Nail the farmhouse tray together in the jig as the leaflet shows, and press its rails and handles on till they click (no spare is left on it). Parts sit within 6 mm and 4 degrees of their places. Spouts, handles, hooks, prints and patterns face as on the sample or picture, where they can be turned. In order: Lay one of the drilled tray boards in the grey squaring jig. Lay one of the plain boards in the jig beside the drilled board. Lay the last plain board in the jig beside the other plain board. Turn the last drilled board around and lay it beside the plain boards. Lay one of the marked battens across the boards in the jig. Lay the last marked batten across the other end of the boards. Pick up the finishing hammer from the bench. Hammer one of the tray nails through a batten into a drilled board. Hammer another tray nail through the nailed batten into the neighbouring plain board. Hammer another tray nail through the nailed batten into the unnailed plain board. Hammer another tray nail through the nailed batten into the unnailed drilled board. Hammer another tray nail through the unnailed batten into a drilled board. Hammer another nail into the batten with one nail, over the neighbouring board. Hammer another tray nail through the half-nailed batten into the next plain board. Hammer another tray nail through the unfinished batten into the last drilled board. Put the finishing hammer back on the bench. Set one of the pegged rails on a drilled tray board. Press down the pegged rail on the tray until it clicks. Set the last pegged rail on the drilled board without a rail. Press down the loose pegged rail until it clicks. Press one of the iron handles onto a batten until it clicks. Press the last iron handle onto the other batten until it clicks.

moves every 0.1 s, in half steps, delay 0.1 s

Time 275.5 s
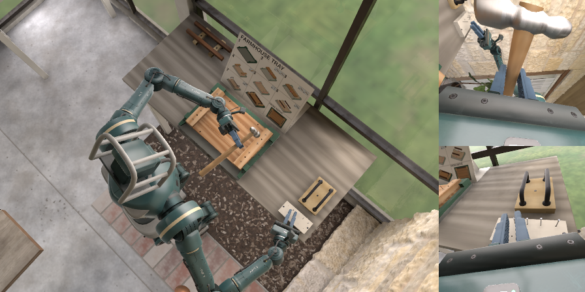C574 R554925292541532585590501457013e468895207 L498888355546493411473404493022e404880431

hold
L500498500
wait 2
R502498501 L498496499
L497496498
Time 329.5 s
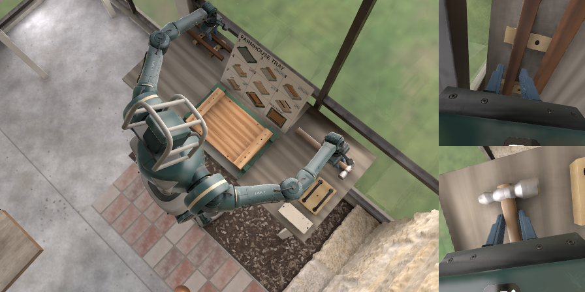C574 R611939347529593478433503426028e544874306 L462935517499600502432500427031e412862464

hold
hold
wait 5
R501502498
R501504498
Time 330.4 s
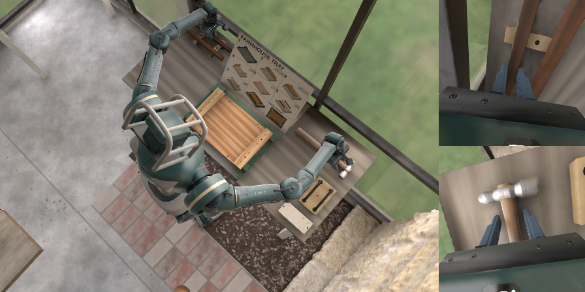C574 R611939347529593478433503426043e544874306 L462935517499600502432501427018e412862464

R500502500
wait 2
R500470500 L500484500
R501436498 L500462497
R511412488 L496436492
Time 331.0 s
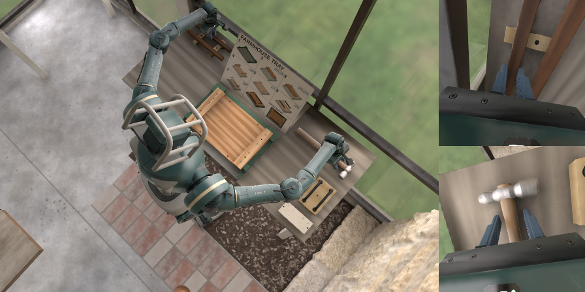C574 R611939347528593478433503426043e545874305 L462935517499600502432500427018e412861464

R521408478 L490422483
R525420476 L475442454e430460503
R521442478 L459474424
R512468487 L452494408
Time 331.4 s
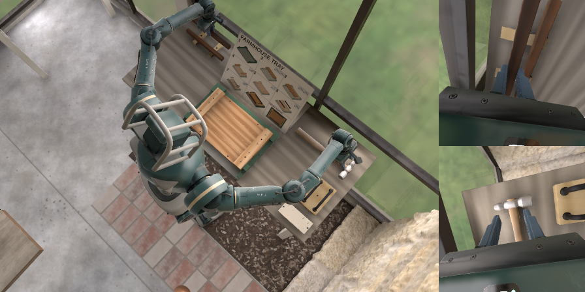C574 R615918343529593478433503426043e546865302 L459920511499600502432501427018e402853465

L454500402498500499500
L467500397
L485500394
L508500393
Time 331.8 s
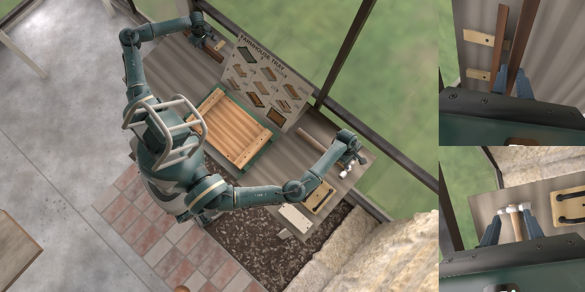C574 R616914342529593478433503426043e546863302 L450919490501600502432502427018e382853463

L528500396
L549502402e541488509
L560502410e557482511
L566500412e570484510
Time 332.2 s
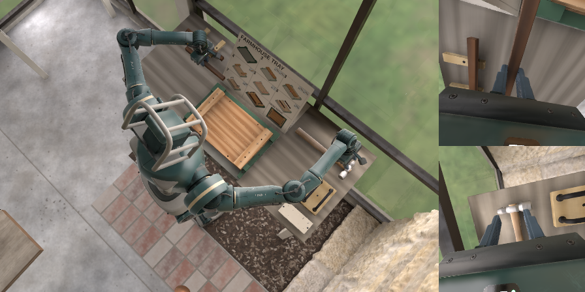C574 R616914342529593478433503426043e546863302 L456919468500600502432502427018e383852463

L568500413e577488508
L568500413e583486503
L567500415
L567498415
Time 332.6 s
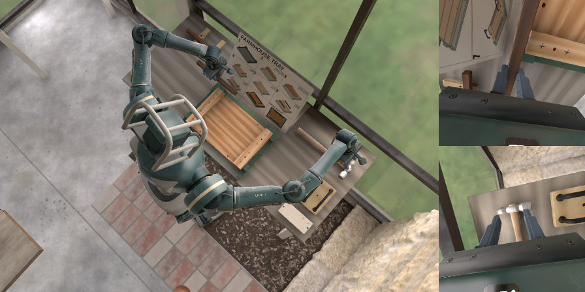C574 R616914342529593478433503426043e546864302 L469919451500600502432502427018e400849464

L568500413
L568500413
L567500415
L567498415e591494466
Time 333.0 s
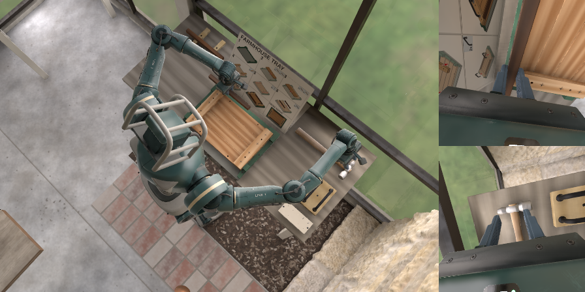C574 R616914342529593478433503426043e546864302 L486919430500600501432501427018e421848461

L564502418e589496459
R500500500 L550518437e569508465
L532536461e545520477
L513528482e521512488
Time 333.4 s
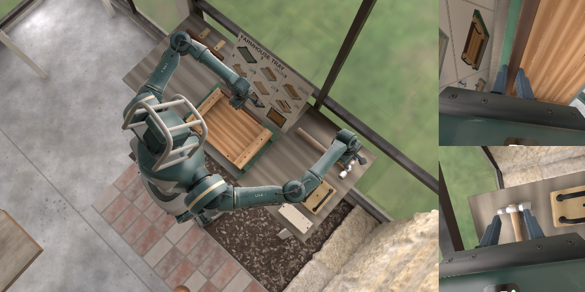C574 R616914341529593478433503426043e546863302 L500921413500600501432501427018e440848453

Le504504498
hold
hold
hold
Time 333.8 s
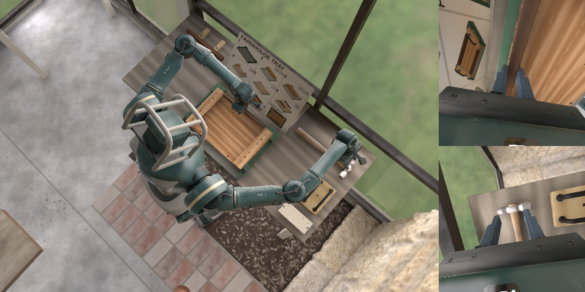C574 R616914342529593478433503426043e546863302 L502924411501600501432501427018e443849452

hold
hold
L502514501502502501500
L502526501
L500526500500502503500
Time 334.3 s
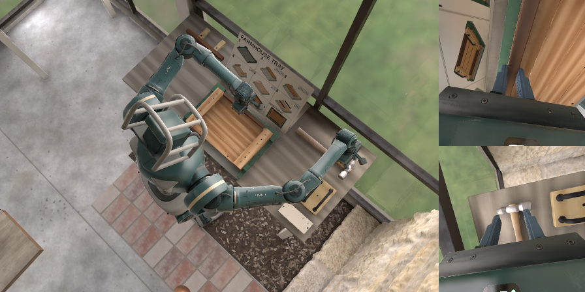C574 R616914342529593478433503426043e546863302 L502925411501600501432502427018e443850451

L500520500
L500518500
L500526500
L499532502
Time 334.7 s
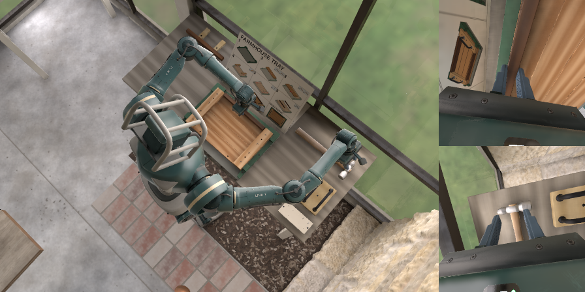C574 R616914341529593478433503426043e546863302 L502929411499600502431501428018e445852451

L499540502
L499542502
hold
hold
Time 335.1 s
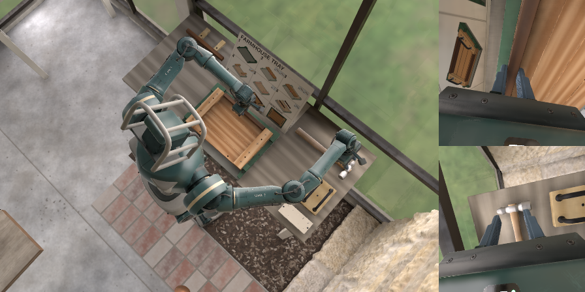C574 R616914341529593478433504426043e546863302 L502930411500600502431501428018e444853451

hold
L499522502
L499512502500500500500
L499500502
L502490501
